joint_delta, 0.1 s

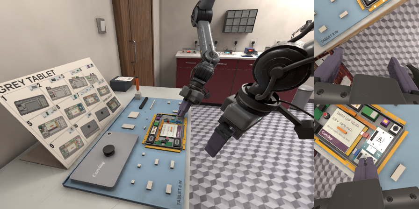R joints 10 35 -101 91 31 -33 40, 193 -71 41, 44 34 -83, 61 -79 0, 4. L joints -57 20 -3 122 -24 -46 -12, 109 214 138, 18 -21 -96, -77 -64 0, 94. Torso joints 726. Base. Camera 254 511 395, 7 -88 -47, -100 -8 -1

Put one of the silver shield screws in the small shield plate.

R500499500497499501501501 B500500500
